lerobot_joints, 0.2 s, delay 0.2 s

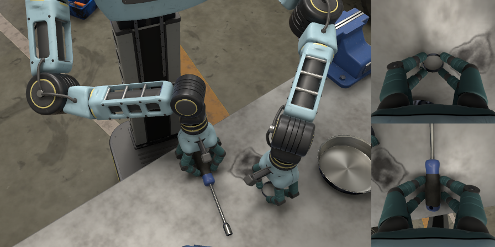R joints 46 19 -61 99 -137 94 -24, 466 -20 901, 19 10 -98, -5 -99 -12, 24, tips 19 -21 130, 19 19 129, -19 23 130, -19 -22 130. L joints 75 17 -86 57 -102 82 -130, 577 110 893, 0 0 -100, -99 -15 0, 23, tips 19 20 130, 19 -19 130, -19 -19 130, -19 19 130. Torso joints 746. Camera 903 -221 1726, -55 20 -81, 33 94 0
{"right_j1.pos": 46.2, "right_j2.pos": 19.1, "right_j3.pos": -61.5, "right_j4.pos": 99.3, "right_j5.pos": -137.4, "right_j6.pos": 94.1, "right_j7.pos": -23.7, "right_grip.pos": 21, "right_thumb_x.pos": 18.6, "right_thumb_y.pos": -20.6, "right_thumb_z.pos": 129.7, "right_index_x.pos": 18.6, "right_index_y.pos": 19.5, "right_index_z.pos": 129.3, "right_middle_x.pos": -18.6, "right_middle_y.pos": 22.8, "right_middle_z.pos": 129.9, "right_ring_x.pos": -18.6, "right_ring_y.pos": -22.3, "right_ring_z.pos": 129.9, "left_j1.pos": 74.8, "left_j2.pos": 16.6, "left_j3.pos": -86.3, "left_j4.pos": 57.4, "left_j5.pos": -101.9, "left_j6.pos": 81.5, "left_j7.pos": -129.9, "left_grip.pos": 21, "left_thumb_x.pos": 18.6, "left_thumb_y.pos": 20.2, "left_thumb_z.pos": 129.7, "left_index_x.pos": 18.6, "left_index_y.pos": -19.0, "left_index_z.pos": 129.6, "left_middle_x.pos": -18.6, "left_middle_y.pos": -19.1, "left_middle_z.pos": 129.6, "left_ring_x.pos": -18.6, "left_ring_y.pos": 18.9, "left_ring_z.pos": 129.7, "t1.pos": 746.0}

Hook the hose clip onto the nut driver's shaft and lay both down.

{"right_j1.pos": 46.9, "right_j2.pos": 19.1, "right_j3.pos": -61.2, "right_j4.pos": 99.7, "right_j5.pos": -136.6, "right_j6.pos": 94.8, "right_j7.pos": -24.4, "right_grip.pos": 5, "right_thumb_x.pos": 18.6, "right_thumb_y.pos": 1.3, "right_thumb_z.pos": 120.3, "right_index_x.pos": 18.6, "right_index_y.pos": -12.4, "right_index_z.pos": 113.0, "right_middle_x.pos": -18.6, "right_middle_y.pos": -13.5, "right_middle_z.pos": 111.4, "right_ring_x.pos": -18.6, "right_ring_y.pos": 12.8, "right_ring_z.pos": 112.5, "left_j1.pos": 75.1, "left_j2.pos": 17.1, "left_j3.pos": -86.1, "left_j4.pos": 58.2, "left_j5.pos": -101.6, "left_j6.pos": 81.9, "left_j7.pos": -129.8, "left_grip.pos": 6, "left_thumb_x.pos": 18.6, "left_thumb_y.pos": 15.2, "left_thumb_z.pos": 128.9, "left_index_x.pos": 18.6, "left_index_y.pos": -11.3, "left_index_z.pos": 127.8, "left_middle_x.pos": -18.6, "left_middle_y.pos": -11.0, "left_middle_z.pos": 127.8, "left_ring_x.pos": -18.6, "left_ring_y.pos": 10.4, "left_ring_z.pos": 127.8, "t1.pos": 745.9}
